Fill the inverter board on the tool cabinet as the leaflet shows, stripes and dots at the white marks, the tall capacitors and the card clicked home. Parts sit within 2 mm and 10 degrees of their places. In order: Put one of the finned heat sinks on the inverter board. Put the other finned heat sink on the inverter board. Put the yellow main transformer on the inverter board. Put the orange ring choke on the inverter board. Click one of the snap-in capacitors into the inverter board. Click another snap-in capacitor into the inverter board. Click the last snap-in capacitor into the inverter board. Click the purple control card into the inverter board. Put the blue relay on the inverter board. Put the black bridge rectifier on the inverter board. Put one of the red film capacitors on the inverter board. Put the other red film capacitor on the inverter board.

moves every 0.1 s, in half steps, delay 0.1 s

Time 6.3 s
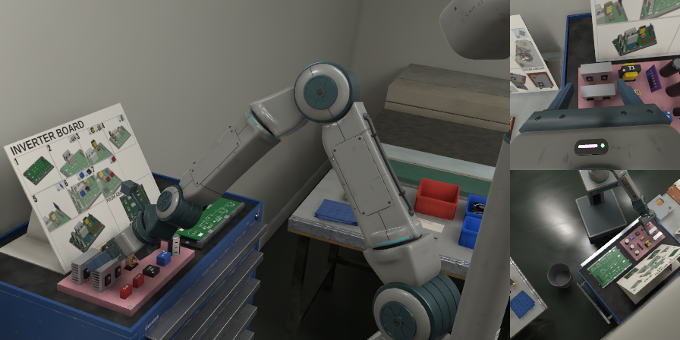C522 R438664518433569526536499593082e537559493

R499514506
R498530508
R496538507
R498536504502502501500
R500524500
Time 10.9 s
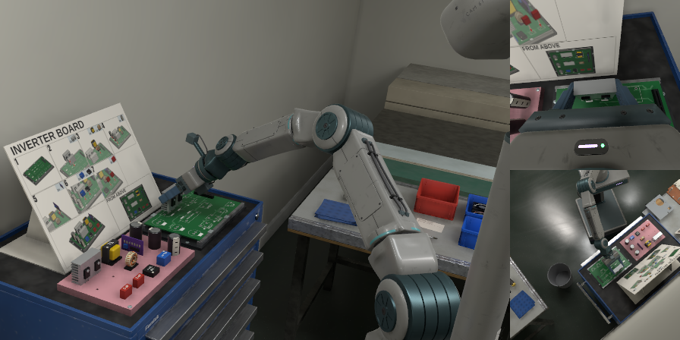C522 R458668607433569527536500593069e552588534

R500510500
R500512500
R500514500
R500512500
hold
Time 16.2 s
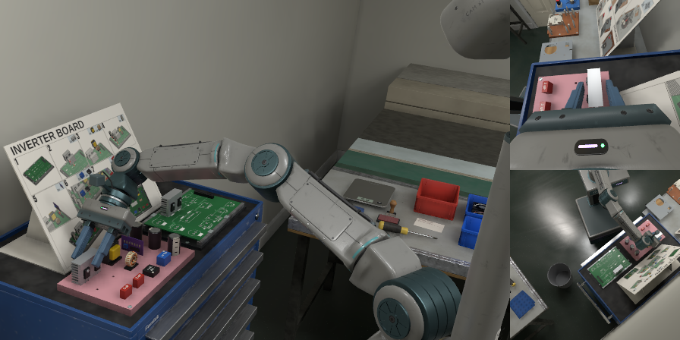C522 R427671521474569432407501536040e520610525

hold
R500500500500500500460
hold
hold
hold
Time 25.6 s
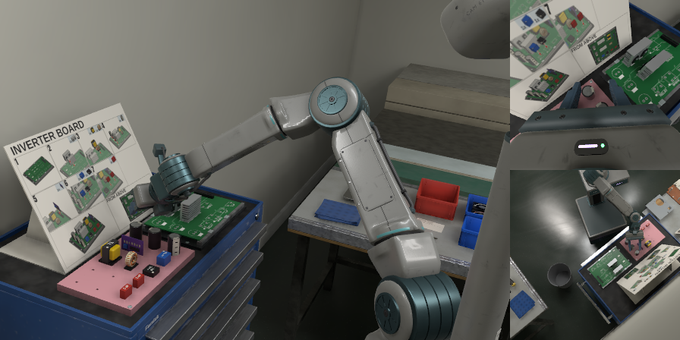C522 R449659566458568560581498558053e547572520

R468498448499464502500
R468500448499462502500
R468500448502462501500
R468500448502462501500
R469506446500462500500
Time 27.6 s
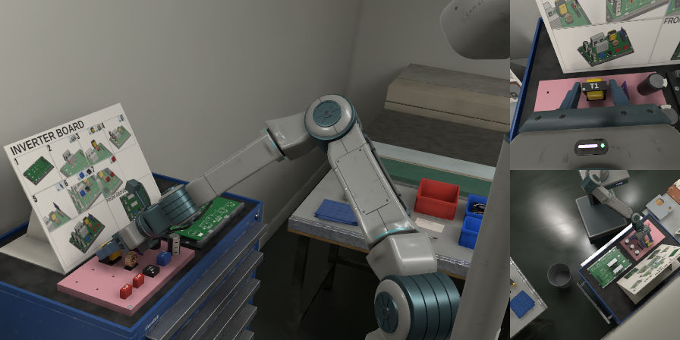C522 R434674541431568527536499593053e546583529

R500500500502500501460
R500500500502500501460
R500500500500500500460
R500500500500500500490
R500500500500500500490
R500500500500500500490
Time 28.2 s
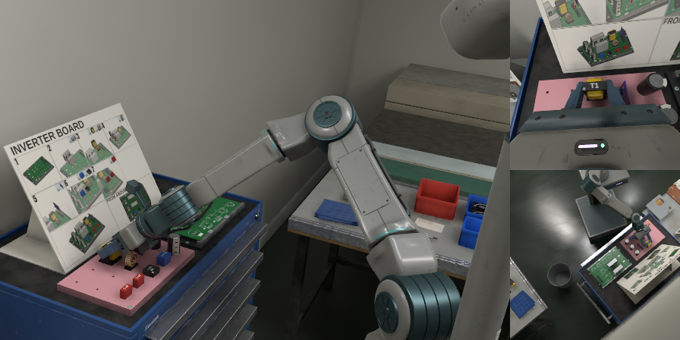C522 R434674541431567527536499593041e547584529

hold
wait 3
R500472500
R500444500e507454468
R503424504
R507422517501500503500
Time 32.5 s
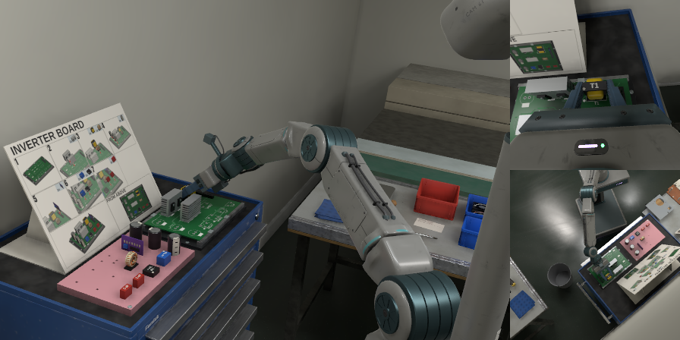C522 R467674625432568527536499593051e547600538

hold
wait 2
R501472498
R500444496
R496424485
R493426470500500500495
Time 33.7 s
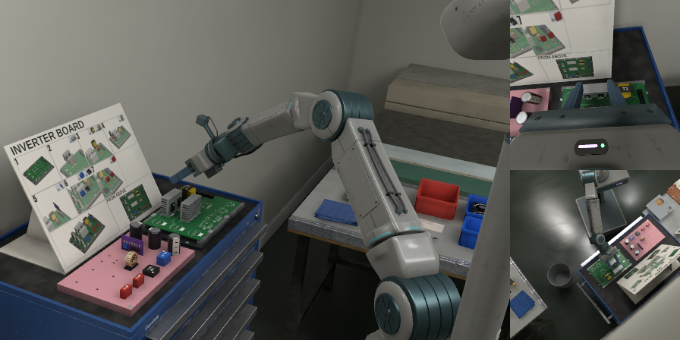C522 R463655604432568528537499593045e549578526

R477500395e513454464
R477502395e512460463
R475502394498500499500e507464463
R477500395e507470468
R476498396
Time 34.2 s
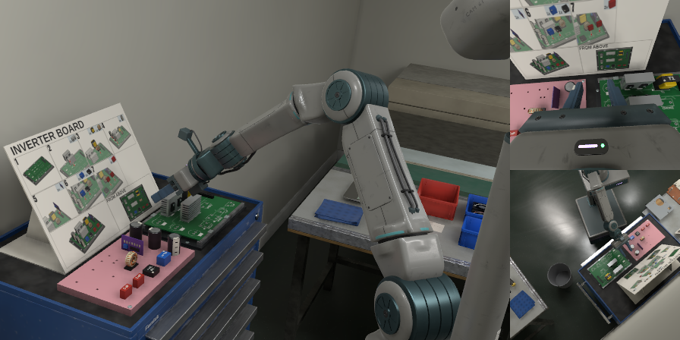C522 R456655576432569527536499593045e552566515

R478500395
R477502394
R477504395
R477510399499500497500
R482528420
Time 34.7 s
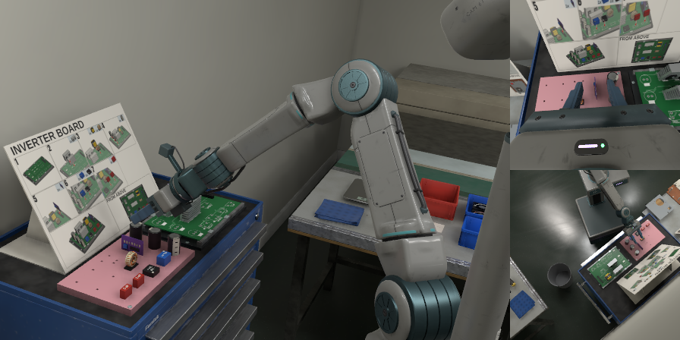C522 R450656548433569527536499593045e555560510

R486546439
R493554470
R496550489
R500532496
hold
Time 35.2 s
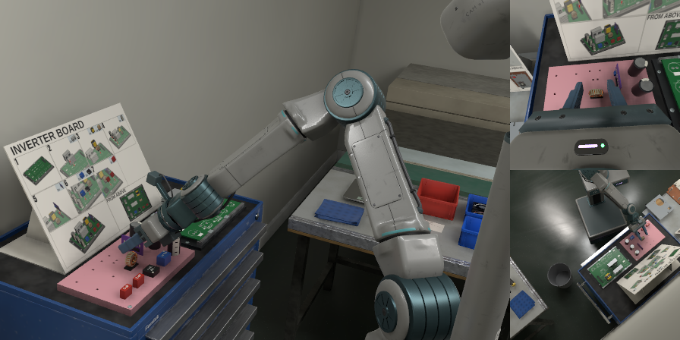C522 R447667536433569527536499593045e553568518

hold
hold
R499516502
R500532500499498502500
R499538502
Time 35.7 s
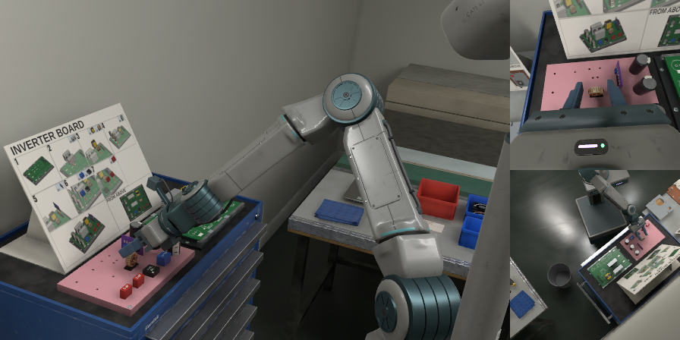C522 R447670536433569527536499593045e553570520

R501536503
R500522500
R501510498
R500502500
hold
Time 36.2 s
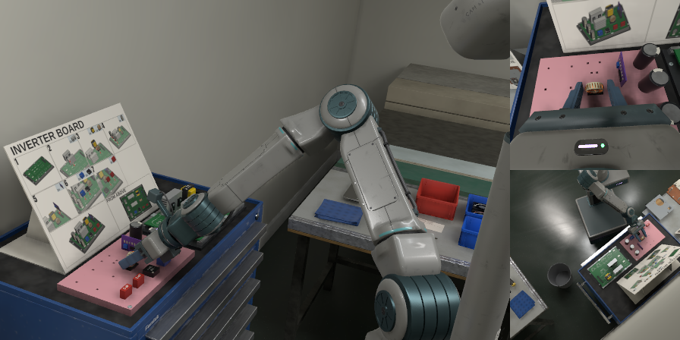C522 R447676536432569526535499594045e553577527

R500500500500500500460
R500500500500500500460
R500500500500500500460
hold
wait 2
R501474498
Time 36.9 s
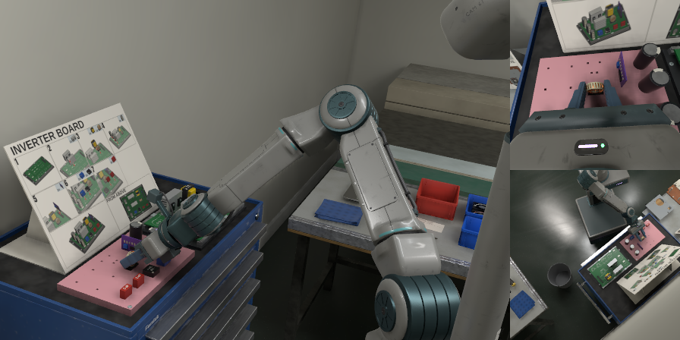C522 R447676536432569526535499594033e553577527

R500446500
R504424504
R507420517501500503500
R516434544504500506500
R527454572504500509500
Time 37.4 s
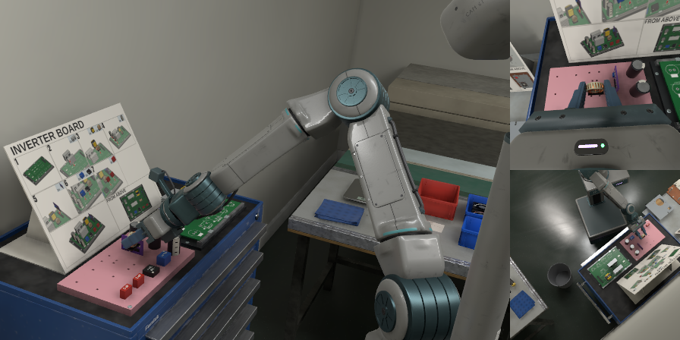C522 R448662538432568526535499594033e555566517

R532476592504500513500
R535492600504500515500
R537498601504500513500
R536496598505500512500
R537496597504500509500
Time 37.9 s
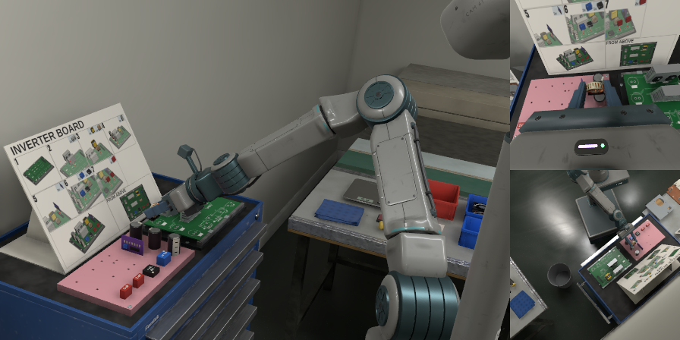C522 R456656561425560529535500594033e571572527

R539500597
R539500597
R538500595499502497500
R538500595498502495500
R536500594498502490500
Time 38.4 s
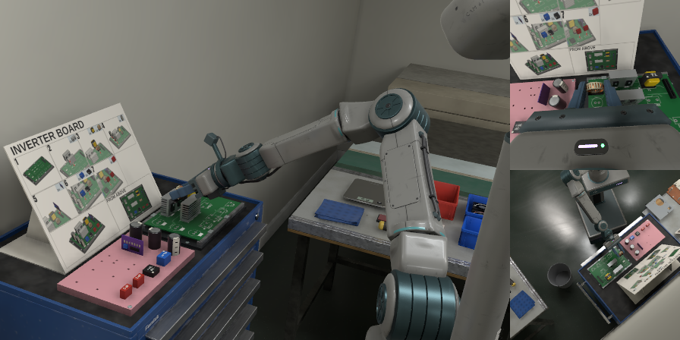C522 R466656587423557529536500593033e578578533

R538502595495502487500e454502497
R538504595496500487500e454516506
R539516588496500487500e459530515
R531530576495502488500e466542523
R521546553497502492500
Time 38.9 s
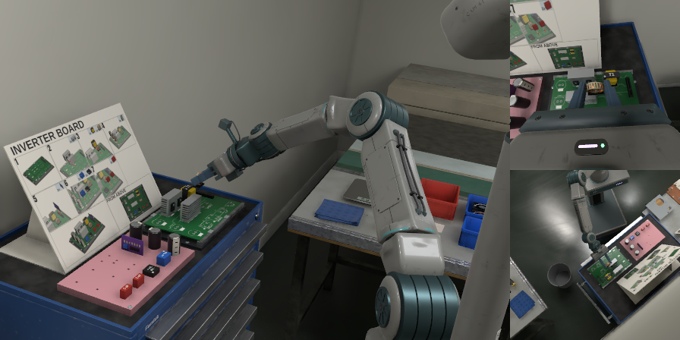C522 R477658612430566527536500593033e567581534

R512558530500502496500
R505558512
R503548504
R500528500
hold
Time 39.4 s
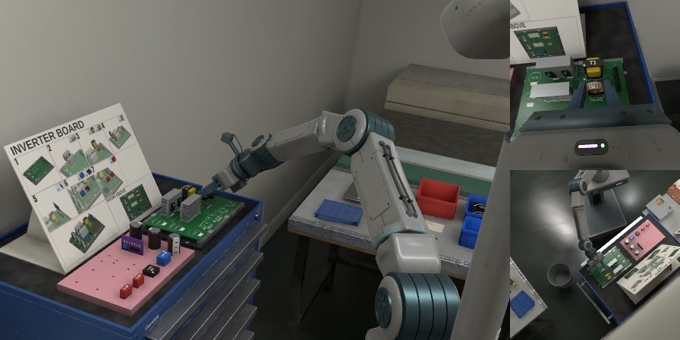C522 R480672620433569527537499593033e564592540

R501500498
hold
hold
R500500500500498500500
R501502498
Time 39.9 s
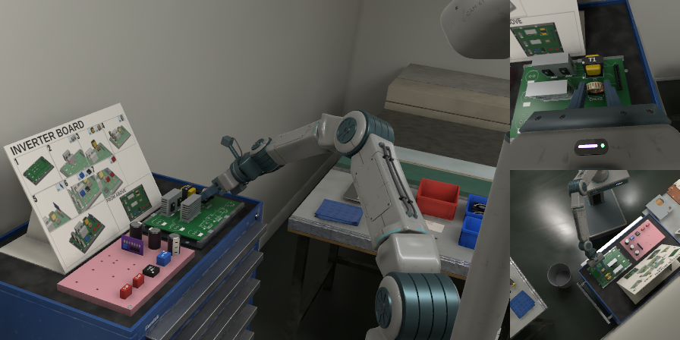C522 R480673620433569527537499593033e564592540

R501506498
R501510498
R500514500
R500512500
R500506500
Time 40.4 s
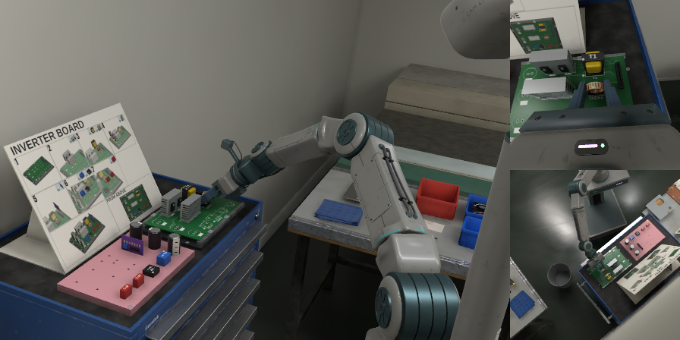C522 R480675620433569526536499593033e565594541

hold
hold
R502500501500500500510
R502500501500500500508
hold
hold
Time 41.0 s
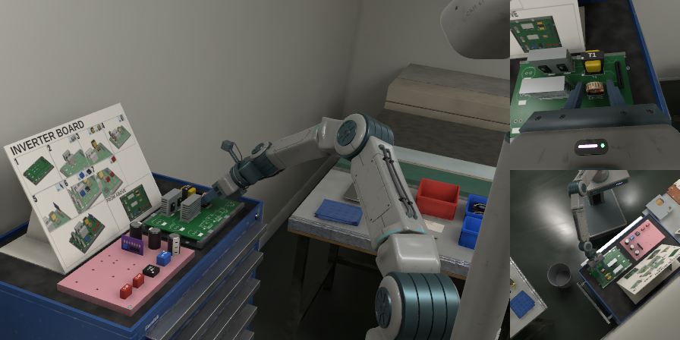C522 R480676620433569526536499593041e565594541

hold
hold
R498474499
R498448499
R499426497
R501418498
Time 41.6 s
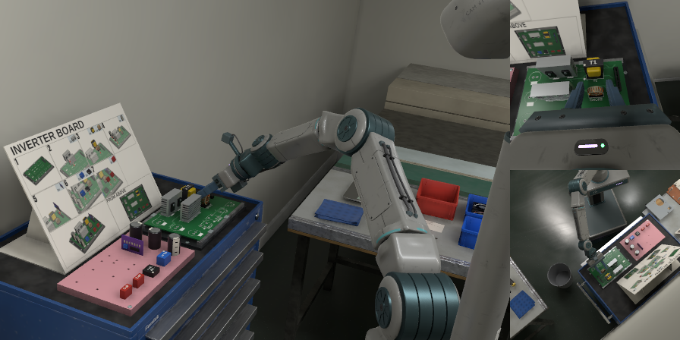C522 R480669620433569526536499593041e564591539

R501412498
R497414492499500502500
R492432467502510505500
R486454439505520512500
R481474417508526515500
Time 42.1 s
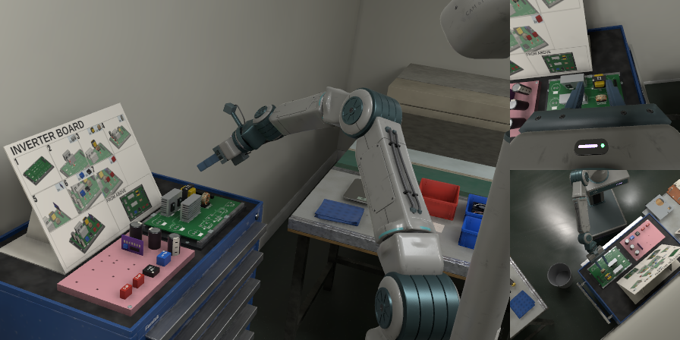C522 R479648616432567531541500591041e564578531

R480490410508528515500
R482500406507530513500
R483500404505532507500e523470471
R482500402504530502500e483460454
R480500401499530497500e452452434
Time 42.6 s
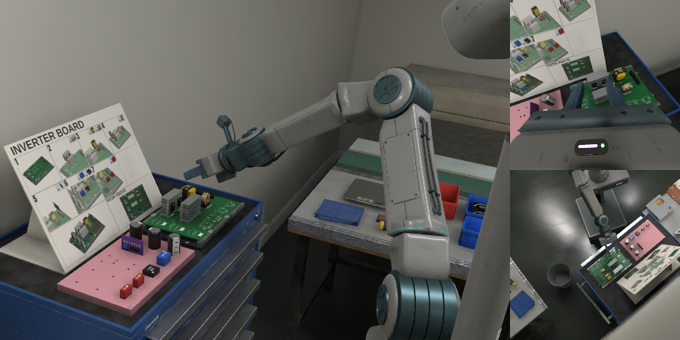C522 R474645591437557553564499577041e574565521

R482502402492530494500
R485504401487532489500
R486504402486530488500
R486510406485528490500
R491530433488522492500
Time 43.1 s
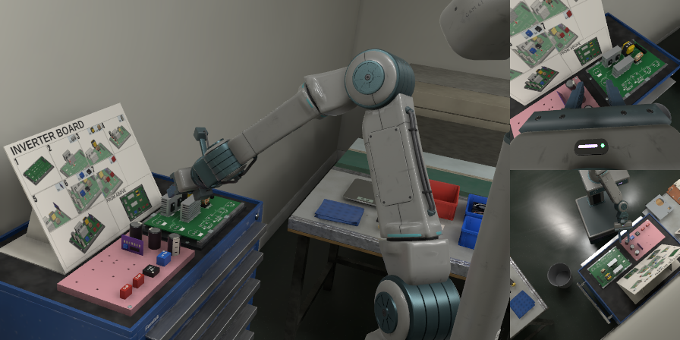C522 R470646564458565563583499556041e559553501

R494552459492514494500
R496566485
R497568496e478532540
R500560500498500499500e482530540
R500548500
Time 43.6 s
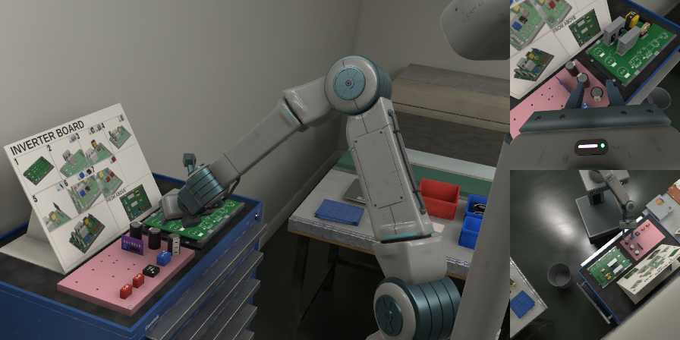C522 R469661556466570563587498549041e551557503

R500526500
hold
R500500500
R500500500
R500502500
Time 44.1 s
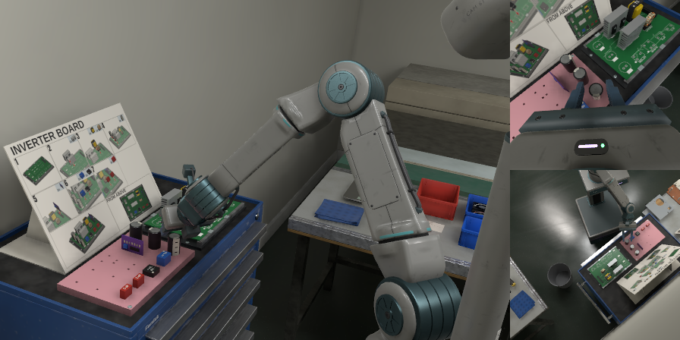C522 R469666556466570563587498549041e549561507

R501512503502502501500
R501526503502504501500
R499534502500504500500
R499530502
R502520501
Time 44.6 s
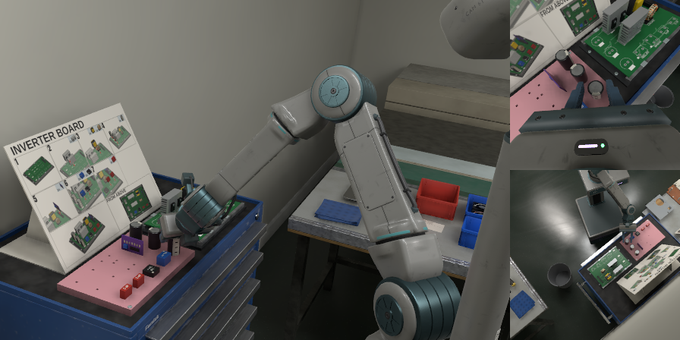C522 R469671557468570564588498547041e546564510

R500510500
R500504500
hold
R500500500500500500460
hold
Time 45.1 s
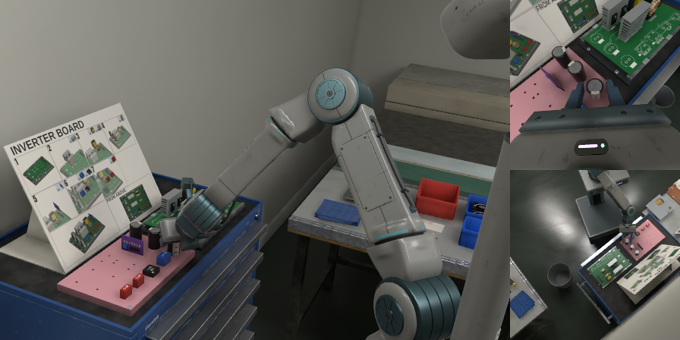C522 R469673557468570564588498547041e545566511

hold
hold
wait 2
R499472502
R497444505502496501500
R492434521506486505500
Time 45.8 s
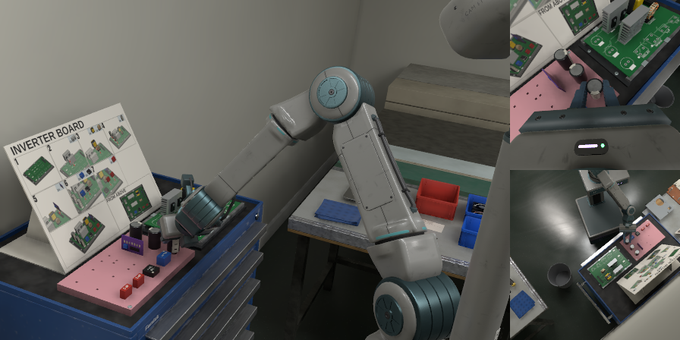C522 R468669557467569564588498547028e546564510

R483442538512478508500
R477464551515474510500
R474482552515470510500
R473492554513466511500
R473498554507466508500
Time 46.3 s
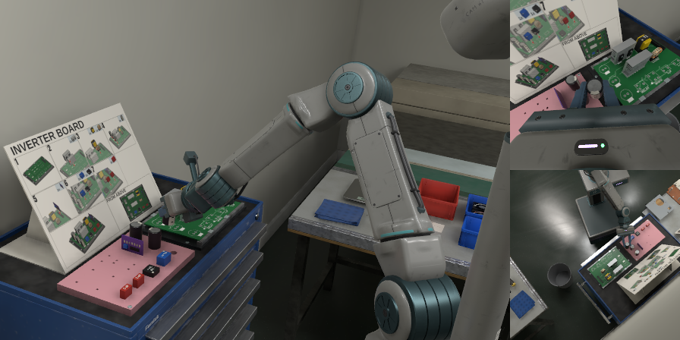C522 R463659568448560561576498566028e553562511

R475500555501466503500
R475500555497466496500
R477504551493466492500
R480508546491468487500
R481518542492470485500
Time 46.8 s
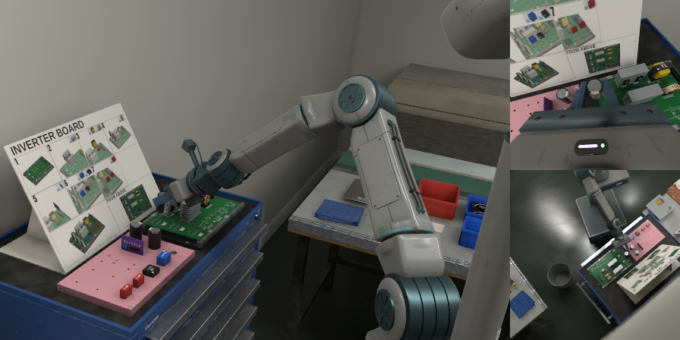C522 R456660582433562541552499586028e559571523

R482530536494474486500
R488542528496482491500
R495544515498492495500
R498528504
R498508499500500500500
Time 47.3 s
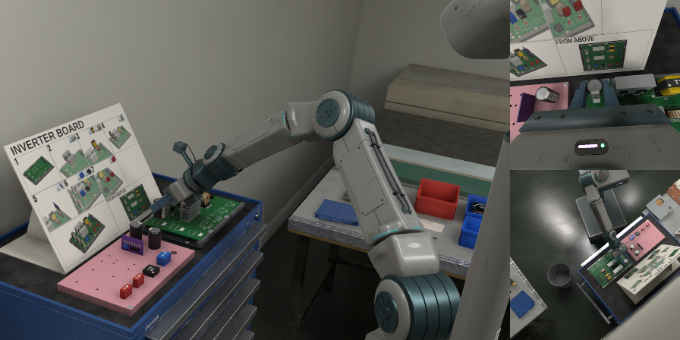C522 R453669590434570527536499593028e550579528

hold
R502500501
hold
R500500500500504500500
R502500501500508500500
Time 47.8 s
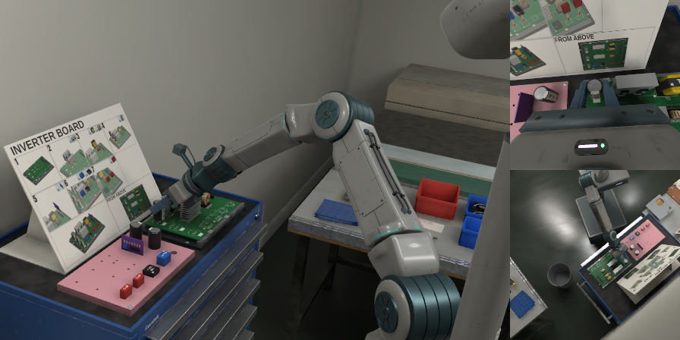C522 R453670590434570527537499593028e550580528

R500506500
R502512501
R502514501
R502512501
hold
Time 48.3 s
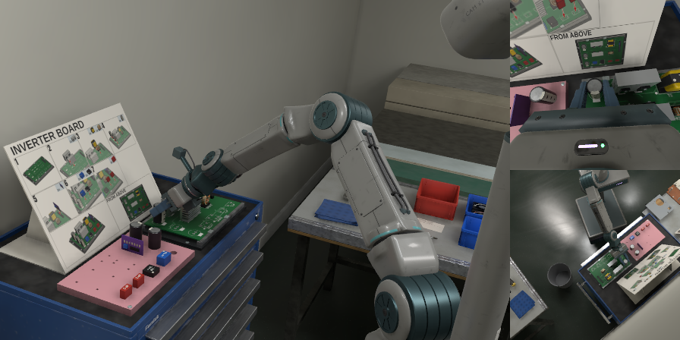C522 R453672590435570529540499592028e549581528

R500502500
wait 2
R500508500
R500514500
R500520500
R500524500
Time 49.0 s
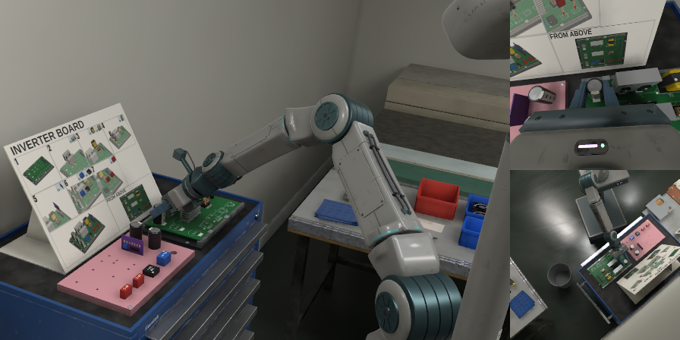C522 R453673590434569529540499592028e550582529

hold
hold
R500512500
R500504500
R500498500
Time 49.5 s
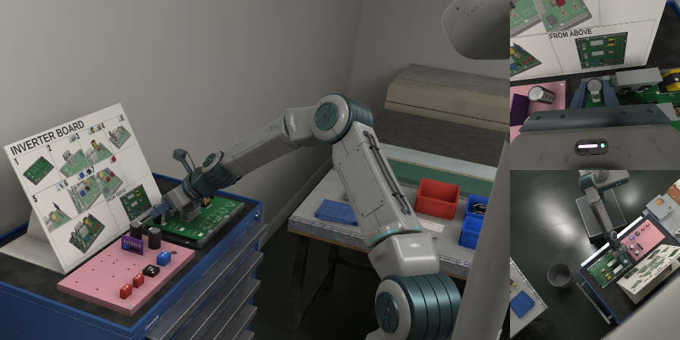C522 R453673590434570529540499592028e550582529

R500492500
hold
hold
R500492500500500500510
hold
hold
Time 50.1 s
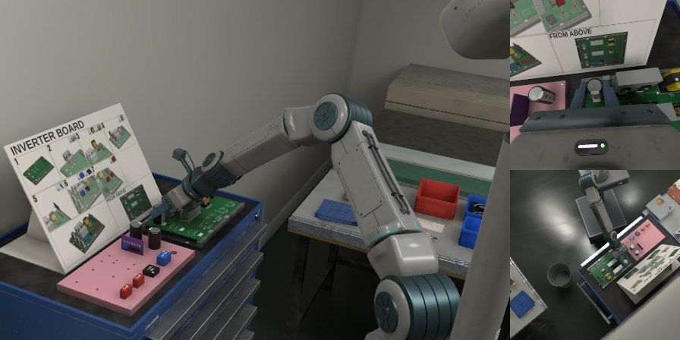C522 R453672590434570529540499592038e550581529

R501502498
hold
hold
R501472498
R501446498500498500500
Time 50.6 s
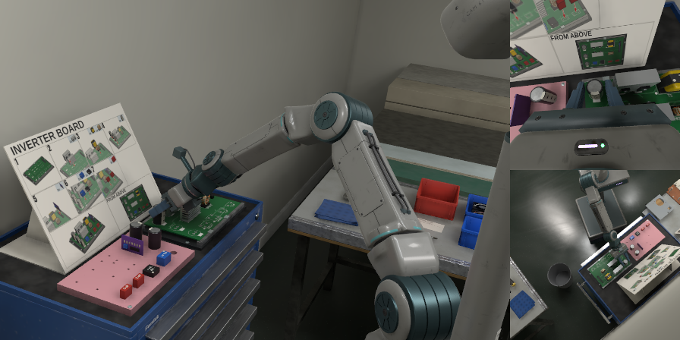C522 R453672590434570529540499592038e550581528

R501440489500486500500
R500456478500472500504
R501474476500466500500
R500484473500464500500
R499492470500462500500
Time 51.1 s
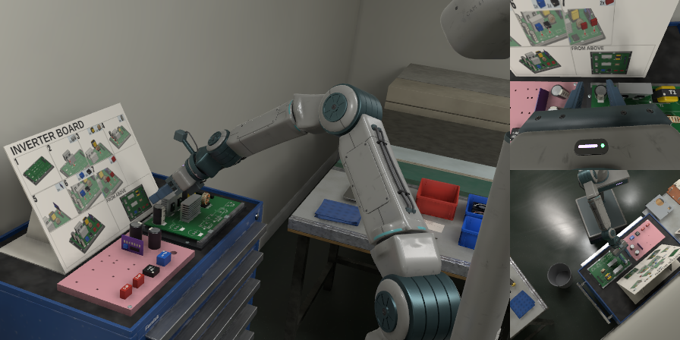C522 R453660586431570518524499597042e554576526

R501498471500462500500e520526528
R502500474500462500500
R503500472498462499500
R502500470498464499500
R502502470500464500500
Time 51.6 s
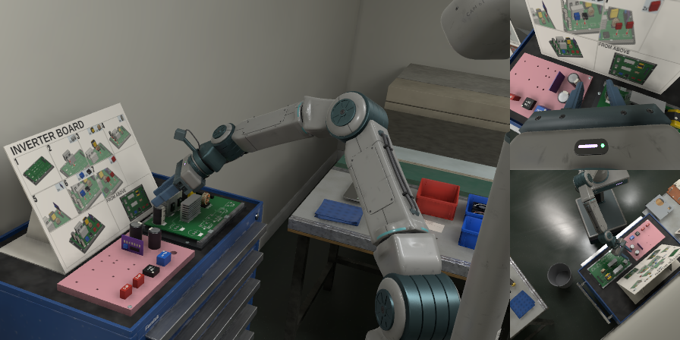C522 R454659578429570492489500599042e558582532

R503500472500462500500
R503500472500462500500
R501500471500462500500
R504500470500464500500
R504500473500464500500
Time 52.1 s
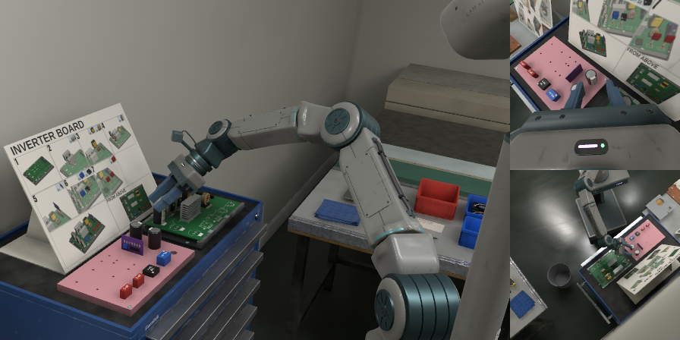C522 R454659570436570468455500589042e555588535

R504502473498462499500
R504502470498462499500
R505504471500464500500
R505510471500464500500
R505518476500464500500
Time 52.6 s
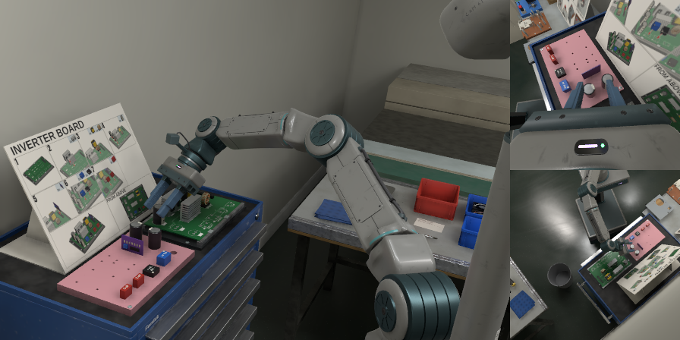C522 R455659563451570448428500569042e549596537

R503530481500472500500
R504536488500482500500
R504524493500490500500
hold
hold
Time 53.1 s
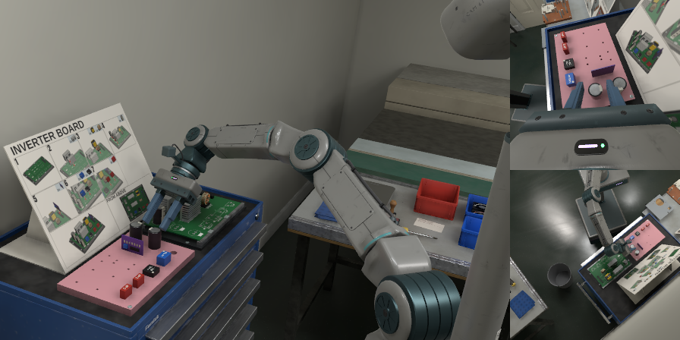C522 R456666559463570439414500551042e542604538

hold
R500514500498502499500
R501528498498504499500
R501534498
R500530500e505516507
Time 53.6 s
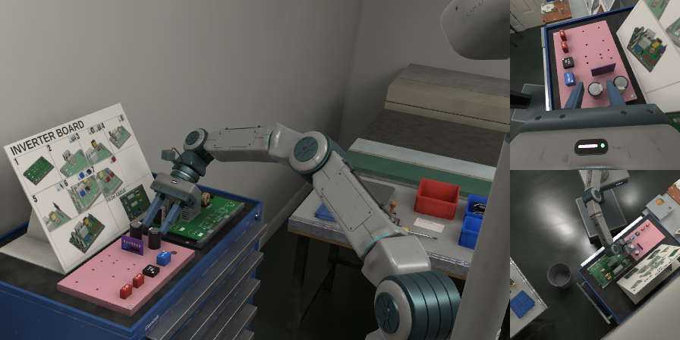C522 R456669558463570439415501552042e543606538

R499520502
R499510502
hold
hold
R500500500500500500460
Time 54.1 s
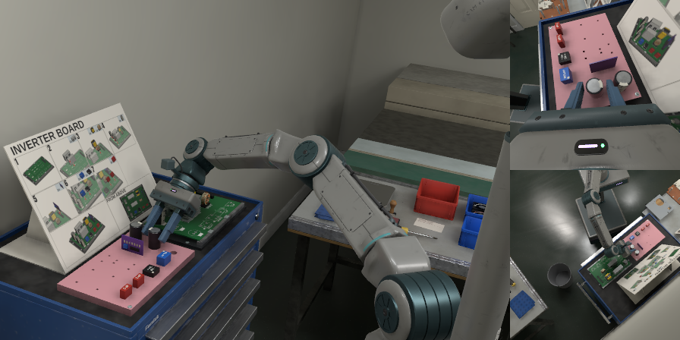C522 R456674558463570439415501553042e543608540

R500500500500500500460
R500500500500500500463
hold
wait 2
R499478502499508502500
R500460504499516502500
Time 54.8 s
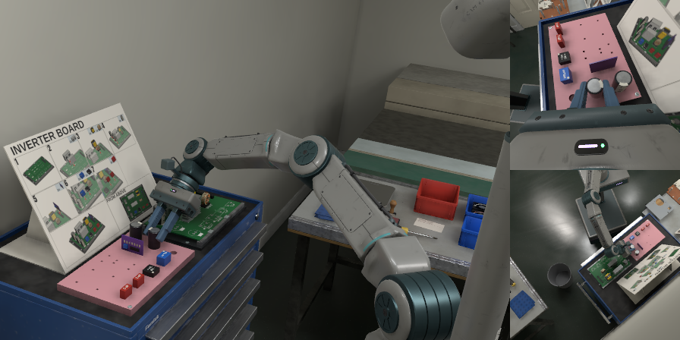C522 R456674558463570439415501553028e543608540

R501460507497526501500
R498474508496532503500
R496484512496536504500
R496488513496538504500
R497492514496538504500
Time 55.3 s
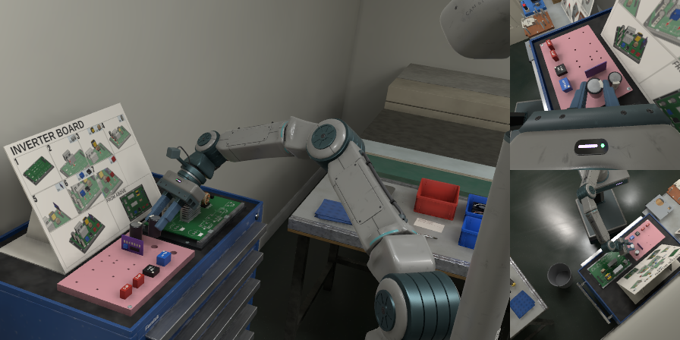C522 R456666560447567448430501572028e552597539

R498494513497538505500
R500494513497538505500
R499496515497538505500
R499498515497536505500
R499496515499536506500e535482497
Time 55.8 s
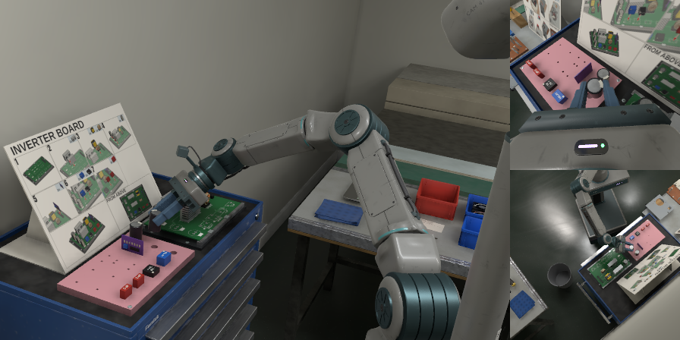C522 R455665564429563469460501592028e562589537

R502496514499538506500e533484496
R502498514500538504500e530486495
R501500516500538504500e524488496
R501498516500538504500e521490497
R504498515500538504500e521496499
